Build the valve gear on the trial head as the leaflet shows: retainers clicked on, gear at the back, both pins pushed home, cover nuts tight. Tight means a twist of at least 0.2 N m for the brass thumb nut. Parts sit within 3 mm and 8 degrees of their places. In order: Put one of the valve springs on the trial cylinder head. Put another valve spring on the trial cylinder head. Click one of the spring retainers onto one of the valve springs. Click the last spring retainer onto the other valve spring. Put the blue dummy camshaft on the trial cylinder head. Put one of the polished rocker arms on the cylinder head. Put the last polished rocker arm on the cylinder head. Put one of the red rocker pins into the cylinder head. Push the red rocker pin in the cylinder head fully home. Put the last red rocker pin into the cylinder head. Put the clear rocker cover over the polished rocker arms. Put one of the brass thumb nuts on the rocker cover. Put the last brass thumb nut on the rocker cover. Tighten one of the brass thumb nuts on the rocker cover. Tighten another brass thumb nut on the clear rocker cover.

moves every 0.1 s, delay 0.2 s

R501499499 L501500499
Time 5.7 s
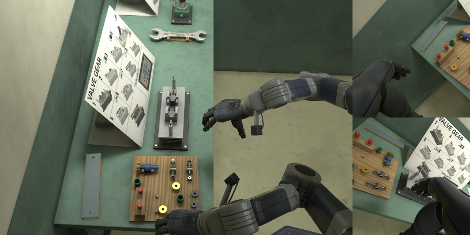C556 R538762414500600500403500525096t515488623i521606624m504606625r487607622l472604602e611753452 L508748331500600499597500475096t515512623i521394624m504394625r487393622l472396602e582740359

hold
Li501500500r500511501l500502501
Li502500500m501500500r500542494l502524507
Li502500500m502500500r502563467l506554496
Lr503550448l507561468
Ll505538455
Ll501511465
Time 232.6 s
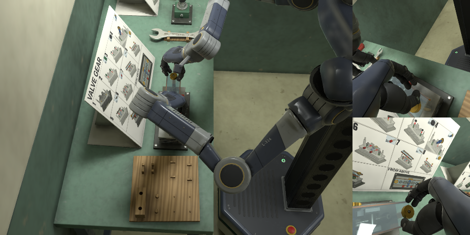C556 R497769476499600500422499562031t515524624i524570626m506569625r490540566l478539559e535721535 L500769430502600500448501415012t523457621i524431625m507431625r490460566l479461559e537732362

L473505483500454503500t487513504i500505500m500505500e527513480
L479504486501475503500t483513506i499505500m500505500
L484503489500494503500t480515506i499502499m500501499
L486504490499501502500t480504503i498508497m499507497r500500498l500500499
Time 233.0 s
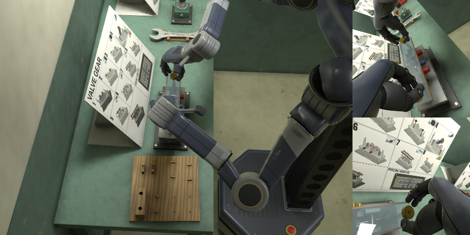C556 R497769476499600500422499562031t515524624i524570626m506569625r490540566l478539559e535721535 L495769428501600501513501401000t537452618i524438626m507439625r490460566l479461559e549739352

L486504491499504502500t482491497i498514495m499512494r500500497l501500497
L486503491500509502500t483488495i497516494m499513494r500500497
L487503491500513502500t483489496i497517494r500500497l501499497
L487503491500514502500t482494499i497516494m500509496r500500497
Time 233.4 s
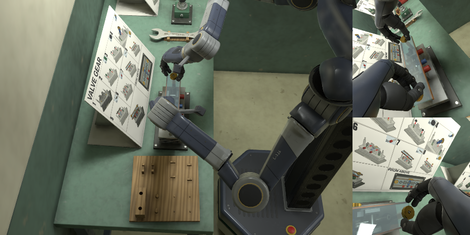C556 R497769476499600500422499562031t515524624i524570626m506569625r490540566l478539559e535721535 L495769428501600500507500400000t537449616i524439625m506444623r490460564l479461558e548738353

L488502491499514502500t482498501i498515495m500507497r500500497l500500498
L488502490499515502500t481502503i499513496m500505498r500500497l500500498
L488502490500515502500t480507505i499510497m500502500l500500498
L488501490500515502500t479512507i499508498m500499501r500499497l500499498
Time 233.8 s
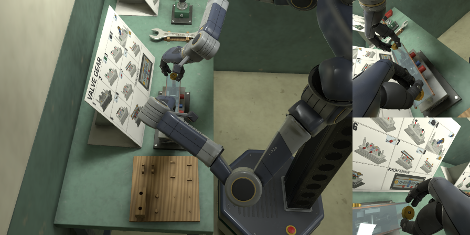C556 R497770477499600500422499562031t515523624i524570626m506569625r490540566l478539559e535721535 L494770428500600500483500401000t538445614i523439625m506447622r490460560l479460555e544736355

L489501490499515502500t479516508i499507498m500498501l500499498e487487506
Rt500501501 L489501490499515502500t478520510i500507499m500497502e487486506
L488501489500515501500t479522511i500506499m500496502r499498500
L488501489500515501500t479522511l500500501
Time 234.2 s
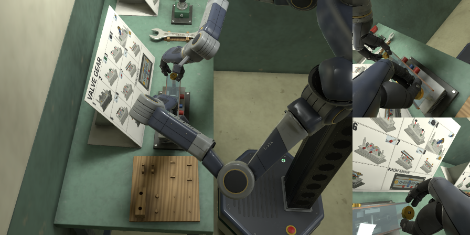C556 R497769477499600500422499562032t515523624i524570626m506569625r490540566l478539559e535721535 L494770428500600500457500410000t537441612i524437626m506446623r490459557l478459552e538732359

L488501489499516502500t480523511r500499502
L487501489499516502500t480525511i499505498m500499500r500501502l501500502
Rt499501499 L486501489499514501500t487526512r500500502
Lt487530512i500501499m500495501r500501503l501501502
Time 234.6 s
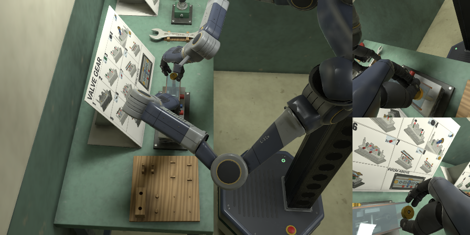C556 R497769477499600500422499562031t515524625i524570626m506569625r490540566l478539559e535721535 L495770429500600501439500421000t534440612i524437626m506443624r490458558l478459553e535730363

L486500488500502501500t487535513i501497500m500490501r500502504l500501504
Lt486537513i501494500m500489501r500501503
Lt486541513i500498499r500500502l500500503
L495506495t484541510i499505498m500496500r500500502
